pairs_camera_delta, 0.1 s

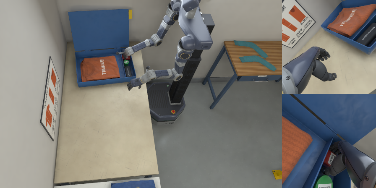R -162 -356 2156, -10 53 84, -24 -84 49, 64, tips 15 7 124, 21 87 125, 4 86 125, -12 86 122, -27 88 109. L -53 -58 1855, -10 53 84, 99 11 5, 63, tips 15 -8 125, 21 -86 126, 4 -85 126, -13 -86 122, -28 -88 109. Base. Camera 2462, 10 -53 -84

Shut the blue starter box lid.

R: position x=+0 y=+0 z=+0 grip=-1 thumb thumb_x=+0 thumb_y=+1 thumb_z=+0 index index_x=+0 index_y=-1 index_z=+0 middle middle_x=+0 middle_y=+0 middle_z=+0 ring ring_x=+0 ring_y=+0 ring_z=+0 little little_x=+0 little_y=+0 little_z=+0 | L: position x=+0 y=+0 z=+0 grip=+1 thumb thumb_x=+0 thumb_y=+0 thumb_z=+0 index index_x=+0 index_y=+0 index_z=+0 middle middle_x=+0 middle_y=-1 middle_z=+0 ring ring_x=+0 ring_y=+0 ring_z=+0 little little_x=+0 little_y=+0 little_z=+0 | base forward=+0 left=+0 turn_left=+0.0
